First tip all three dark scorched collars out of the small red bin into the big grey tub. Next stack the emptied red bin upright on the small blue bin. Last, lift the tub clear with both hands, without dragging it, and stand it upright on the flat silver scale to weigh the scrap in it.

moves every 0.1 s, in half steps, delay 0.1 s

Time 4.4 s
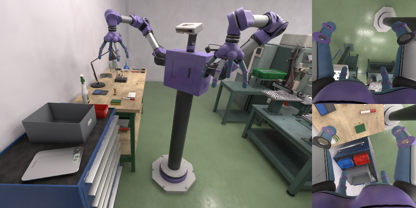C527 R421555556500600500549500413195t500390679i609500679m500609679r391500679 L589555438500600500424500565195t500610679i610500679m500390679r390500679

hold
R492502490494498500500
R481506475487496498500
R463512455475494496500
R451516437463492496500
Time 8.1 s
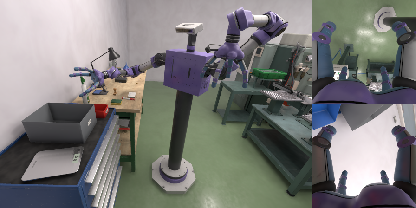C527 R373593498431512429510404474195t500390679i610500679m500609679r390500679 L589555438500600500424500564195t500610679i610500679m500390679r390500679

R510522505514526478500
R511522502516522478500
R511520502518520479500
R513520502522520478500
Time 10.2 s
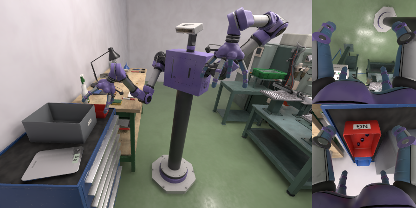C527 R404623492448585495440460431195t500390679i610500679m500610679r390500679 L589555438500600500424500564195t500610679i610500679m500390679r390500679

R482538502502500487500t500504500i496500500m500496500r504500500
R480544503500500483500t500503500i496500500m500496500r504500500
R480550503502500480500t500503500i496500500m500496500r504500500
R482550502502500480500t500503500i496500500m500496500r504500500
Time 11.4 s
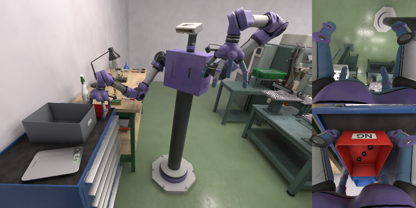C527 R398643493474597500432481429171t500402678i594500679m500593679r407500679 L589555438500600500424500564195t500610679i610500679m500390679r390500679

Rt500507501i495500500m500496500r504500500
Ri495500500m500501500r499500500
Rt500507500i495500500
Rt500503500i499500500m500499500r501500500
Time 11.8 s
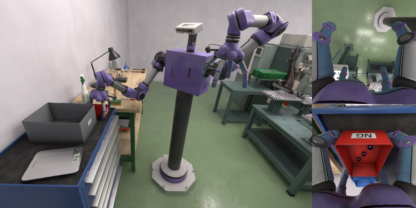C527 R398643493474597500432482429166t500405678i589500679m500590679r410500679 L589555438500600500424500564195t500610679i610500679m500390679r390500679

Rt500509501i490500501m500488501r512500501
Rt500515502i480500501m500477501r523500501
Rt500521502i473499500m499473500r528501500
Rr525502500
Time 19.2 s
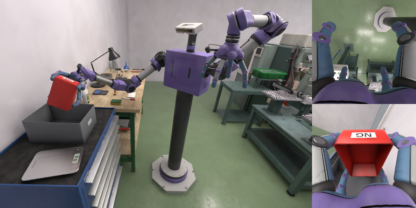C527 R381584438502513401406534502155t500411679i584502679m502585680r414499679 L589555438500600500424500564195t500610679i610500679m500390679r390500679

R511486501536480526500t502516501
R501486515539480527500t502516501
R492488526539480527500t502516501
R482488540537480527500t502516501
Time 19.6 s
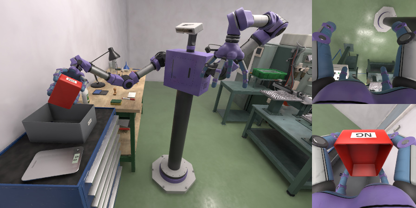C527 R383582439511540409401515495155t500411679i584502679m502585680r414499679 L589555438500600500424500564195t500610679i610500679m500390679r390500679

R475490551537480527500t502516501
R465492563539480527500t502516501
R457494572538480525500t502516501
R451506578538480525500t502516501
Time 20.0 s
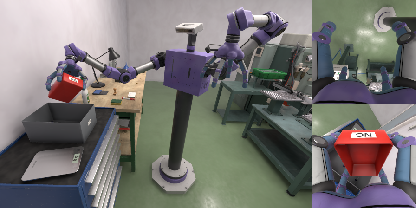C527 R378581449512564424402498482155t500411679i584501679m502585680r414499679 L589555438500600500424500564195t500610679i610500679m500390679r390500679

R446518584539480527500t502516501
R444536583537480527500t502516501
R444550583537482527500t502516501
R445562578539482527500t502516501
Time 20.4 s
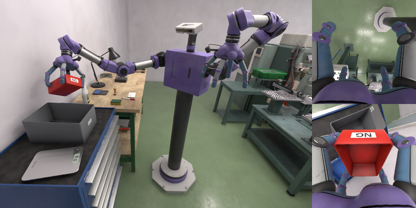C527 R367585467508583445407486465155t500411679i584501679m502585680r414499679 L589555438500600500424500564195t500610679i610500679m500390679r390500679

R445566574540482529500t502516501
R450570564538480529500t502516501
R456574555538480529500t502516501
R464578544537482527500t502516501
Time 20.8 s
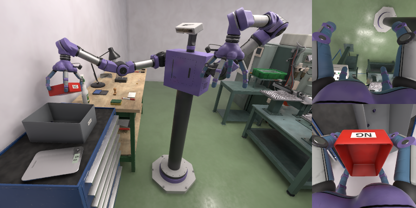C527 R355599484496595470417480448155t500411679i584501679m502585680r414499679 L589555438500600500424500564195t500610679i610500679m500390679r390500679

R473584533537482527500t502516501
R482580521532484525500t502516501
R489570512524488521500t502516501
R496548506515494514500t502516501
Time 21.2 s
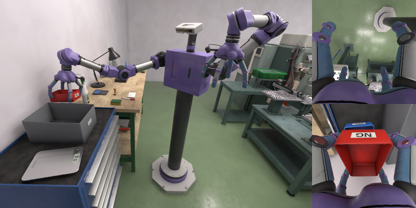C527 R348615492480598493429481432155t500411679i584501679m502585680r414499679 L589555438500600500424500564195t500610679i610500679m500390679r390500679

R498524501t502516501
Rt502516501
Rt502516501
Rt502516501
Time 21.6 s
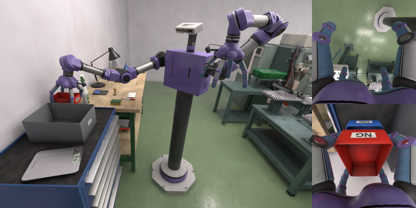C527 R347621493475597499432481429155t500411679i584501679m502585680r414499679 L589555438500600500424500564195t500610679i610500679m500390679r390500679

R502502499t502516501
R499508498t502516501
R499514498t502516501
R499518498t502516501
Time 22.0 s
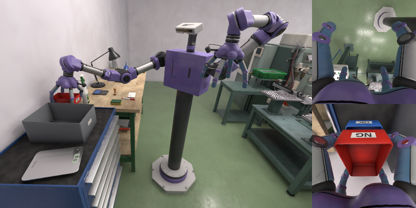C527 R347622493475597499432481429155t500411679i584501679m502585680r414499679 L589555438500600500424500564195t500610679i610500679m500390679r390500679

R499520498t502516501
R497520499t502516501
R499518498t502516501
R500512500t502516501
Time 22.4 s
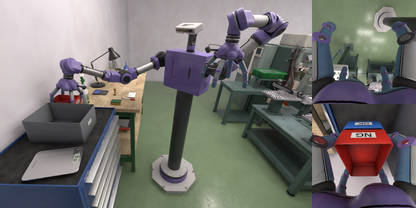C527 R347626492475597499432481429155t500411679i584501679m502585680r414499679 L589555438500600500424500564195t500610679i610500679m500390679r390500679

R500508500t502516501
Rt502516501
Rt502516501
R500502500500500500500t502516501
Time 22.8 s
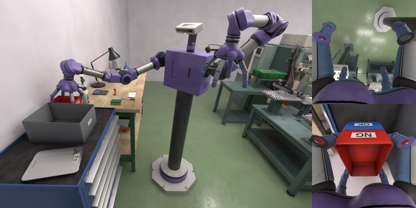C527 R347628492474597499432481429155t500411679i584502679m502585679r414499679 L589555438500600500424500564195t500610679i610500679m500390679r390500679

Rt502516501
Rt502514502i476488499m487477500r524512500
Rt501507501i489496501m496489501r511504501
Rt500499500i501500500m500501500r499500500
Rt500498500i502499500m500502500r498500500
Rt500496500i504499500m499504500r496501500
Rt500489500i512498500m498512500r488502500
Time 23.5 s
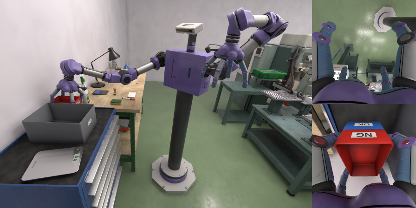C527 R347628492474597499432481429159t500409679i586503679m503587680r412498679 L589555438500600500424500564195t500610679i610500679m500390679r390500679

Rt500480499i524497499m497523499r477502499
Rt500486499i519498499m498517499r483501499
Rt500495499i508499499m499508499r493501499
Rt500501500
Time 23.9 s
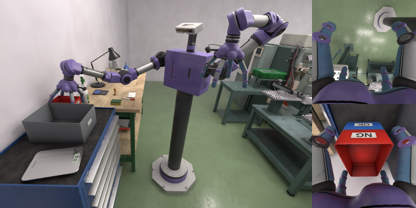C527 R347628492474597499432481429195t500390678i609500679m500608679r392500679 L589555438500600500424500564195t500610679i610500679m500390679r390500679

Rt500501500m500499500
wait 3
R500498500
R500488500
R500476500
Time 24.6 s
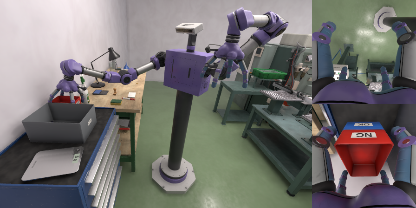C527 R347628492474597499432481429195t500392678i607500679m500607679r393500679 L589555438500600500424500564195t500610679i610500679m500390679r390500679

R504458501
R508444499
R515434499
R521430499
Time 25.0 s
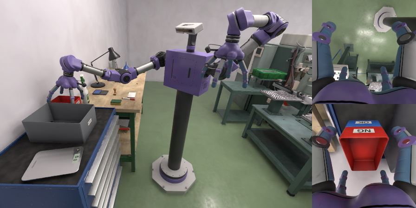C527 R348620492474597499432481429195t500392678i607500679m500607679r393500679 L589555438500600500424500564195t500610679i610500679m500390679r390500679

R523436500
R523450500
R517470500
R506486500
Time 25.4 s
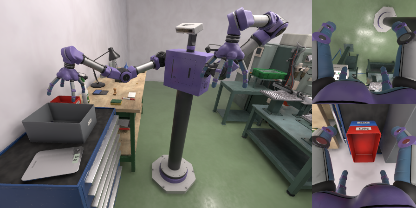C527 R352607493474596498432480429195t500392678i608500679m500607679r393500679 L589555438500600500424500564195t500610679i610500679m500390679r390500679

hold
hold
hold
R506500500501494504500 L480504492505500509500t500493500i493500500m500507500r507500500
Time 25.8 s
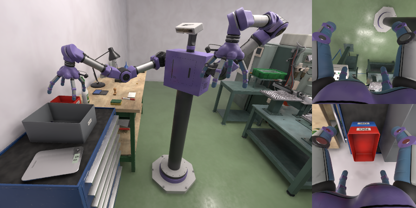C527 R353605493474597499432481429195t500392678i608500679m500607679r393500679 L589555438500600500424500564195t500610679i610500679m500390679r390500679

R512500498502486506500 L456510481509502520500t500488500i488500500m500512500r512500500
R518500496503480508500 L432516468516502533500t500489500i489500500m500511500r512500500
R522500497505476509500 L415518462519502542500t500492500i490500500m500511500r511500500
R527498497506474511500 L407520458522500545500t500495500i496500500m500504500r504500500
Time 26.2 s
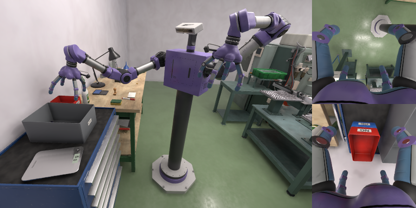C527 R355605492471596497439479423195t500392678i608500679m500607679r393500679 L581557434487599507425486565177t500598679i598500679m500402679r402500679

R530496494506474511500 L407522458520498546500t500496500i496500500m500504500r504500500
R532494493507476508500 L412522460521496548500t500499501i490500501m500510501r511500501
R535494490507476508500 L417522461519494549500t500500499i498500500m500502500r501500500
R538494487507474508500 L419524460519492549500t500496501i492500501m500508501r508500501
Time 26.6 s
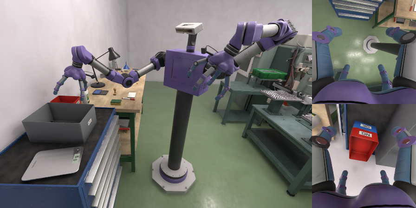C527 R361604491464593495456479413195t500392678i608500679m500607679r393500679 L561561427457588521434454559164t500593679i591500679m500409679r410500679

R538492489509474507500 L421524462519490549500t500499499i503500499m500496499r496500499
R540490488510476509500 L428524463519488549500
R543490483510476509500 L434524463518486547500
R543492483509476507500 L440524466518482545500
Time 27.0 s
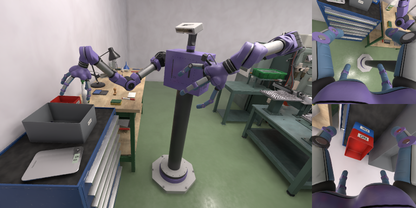C527 R369602489458591493475482405195t500392678i608500679m500607679r393500679 L544565419430565529451427547162t500592679i589500679m500410679r411500679

R543492483511476507500 L443526469518478545500
R545492482511476509500 L452526470518476545500i501500500r499500500
R544492481511474509500 L457524473519474542500
R544494481511476507500 L464524474519472538500
